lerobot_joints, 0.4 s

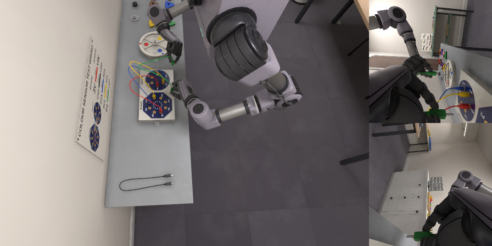R joints -36 27 107 -89 92 15, 136 -138 956, 25 75 -61, -83 49 26, 0, tips 15 36 124, 21 58 126, 5 45 63, -12 43 57, -28 40 52. L joints -50 0 116 -102 66 19, 166 29 957, 65 -45 -62, 38 89 -25, 1, tips 14 -35 124, 21 -57 125, 5 -45 64, -12 -43 57, -28 -40 52. Torso joints 585. Base. Camera 263 528 1812, -13 -36 -92, -98 20 6
{"right_j1.pos": -35.8, "right_j2.pos": 27.1, "right_j3.pos": 106.7, "right_j4.pos": -88.7, "right_j5.pos": 92.3, "right_j6.pos": 14.6, "right_grip.pos": 0, "right_thumb_x.pos": 15.2, "right_thumb_y.pos": 36.2, "right_thumb_z.pos": 124.4, "right_index_x.pos": 21.4, "right_index_y.pos": 57.8, "right_index_z.pos": 125.6, "right_middle_x.pos": 5.0, "right_middle_y.pos": 45.1, "right_middle_z.pos": 63.5, "right_ring_x.pos": -11.7, "right_ring_y.pos": 42.7, "right_ring_z.pos": 56.6, "right_little_x.pos": -27.8, "right_little_y.pos": 40.4, "right_little_z.pos": 51.7, "left_j1.pos": -50.2, "left_j2.pos": 0.0, "left_j3.pos": 115.6, "left_j4.pos": -102.2, "left_j5.pos": 66.1, "left_j6.pos": 18.8, "left_grip.pos": 1, "left_thumb_x.pos": 14.4, "left_thumb_y.pos": -35.0, "left_thumb_z.pos": 123.7, "left_index_x.pos": 21.3, "left_index_y.pos": -56.7, "left_index_z.pos": 125.5, "left_middle_x.pos": 5.0, "left_middle_y.pos": -44.7, "left_middle_z.pos": 64.1, "left_ring_x.pos": -11.7, "left_ring_y.pos": -42.6, "left_ring_z.pos": 56.6, "left_little_x.pos": -27.7, "left_little_y.pos": -40.1, "left_little_z.pos": 51.6, "t1.pos": 584.7, "forward.pos": 0.0, "left.pos": 0.0, "turn_left.pos": 0.0}

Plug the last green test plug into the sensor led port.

{"right_j1.pos": -35.8, "right_j2.pos": 26.8, "right_j3.pos": 106.8, "right_j4.pos": -88.9, "right_j5.pos": 92.4, "right_j6.pos": 14.6, "right_grip.pos": 0, "right_thumb_x.pos": 17.1, "right_thumb_y.pos": 43.8, "right_thumb_z.pos": 122.1, "right_index_x.pos": 20.3, "right_index_y.pos": 50.0, "right_index_z.pos": 122.8, "right_middle_x.pos": 5.0, "right_middle_y.pos": 44.8, "right_middle_z.pos": 63.2, "right_ring_x.pos": -11.8, "right_ring_y.pos": 42.7, "right_ring_z.pos": 56.6, "right_little_x.pos": -27.8, "right_little_y.pos": 40.3, "right_little_z.pos": 51.8, "left_j1.pos": -50.2, "left_j2.pos": 0.3, "left_j3.pos": 115.7, "left_j4.pos": -102.0, "left_j5.pos": 65.9, "left_j6.pos": 18.8, "left_grip.pos": 0, "left_thumb_x.pos": 16.5, "left_thumb_y.pos": -41.1, "left_thumb_z.pos": 122.2, "left_index_x.pos": 21.3, "left_index_y.pos": -50.2, "left_index_z.pos": 123.2, "left_middle_x.pos": 5.0, "left_middle_y.pos": -44.7, "left_middle_z.pos": 64.2, "left_ring_x.pos": -11.6, "left_ring_y.pos": -42.6, "left_ring_z.pos": 56.4, "left_little_x.pos": -27.8, "left_little_y.pos": -40.2, "left_little_z.pos": 51.7, "t1.pos": 584.8, "forward.pos": 14.5, "left.pos": -52.0, "turn_left.pos": 2.9}
